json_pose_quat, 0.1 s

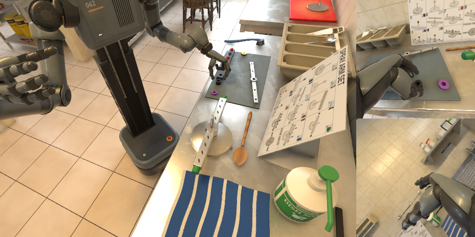R 547 -280 1349, 30 95 11, 93 -32 18, 96, tips 17 -13 122, 29 106 123, 6 107 125, -18 107 121. L 415 338 912, 32 -27 -91, -63 -78 1, 40, tips 17 -18 123, 26 -75 125, 6 -75 124, -13 -40 66. Base. Camera 955 -247 1529, -56 33 -76, 59 80 -9
{"right": {"position": [0.547, -0.280, 1.349], "rotation": [0.383, -0.498, -0.441, -0.640], "gripper": 0.096, "thumb": [0.017, -0.013, 0.122], "index": [0.029, 0.106, 0.123], "middle": [0.006, 0.107, 0.125], "ring": [-0.018, 0.107, 0.121]}, "left": {"position": [0.415, 0.338, 0.912], "rotation": [0.076, 0.920, -0.327, 0.203], "gripper": 0.040, "thumb": [0.017, -0.018, 0.123], "index": [0.026, -0.075, 0.125], "middle": [0.006, -0.075, 0.124], "ring": [-0.013, -0.040, 0.066]}, "base": [0.000, 0.000, 0.000]}

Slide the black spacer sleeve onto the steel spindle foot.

{"left": {"position": [0.415, 0.338, 0.902], "middle": [0.006, -0.074, 0.124]}}
